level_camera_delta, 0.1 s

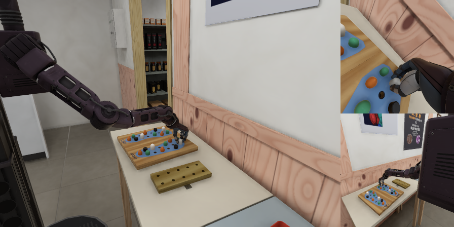R 42 451 863, 0 100 1, 83 -1 56, 12, tips 12 26 104, 21 48 105, 6 52 105, -8 36 47, -18 35 42. Camera 491, -1 33 94, 100 2 0

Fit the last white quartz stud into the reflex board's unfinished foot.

R498516497499500501488t504527488i497489496m499485493r500500500l500500500
